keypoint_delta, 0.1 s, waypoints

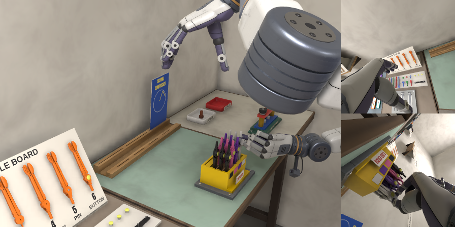R 237 513 1036, -85 -16 50, -50 -1 -86, 0, tips 15 35 124, 16 55 126, 7 45 63, -10 42 57, -21 39 53. L 61 211 769, 0 100 0, 98 0 -18, 96, tips 15 12 123, 21 -106 124, 4 -106 125, -13 -107 122, -28 -104 102. Base. Camera 643, 1 39 92, 100 -4 0

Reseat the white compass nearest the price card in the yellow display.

R500504497503502506498502498t501509497i502491497m500500500r500500500l500500500 L500500500 B500500500
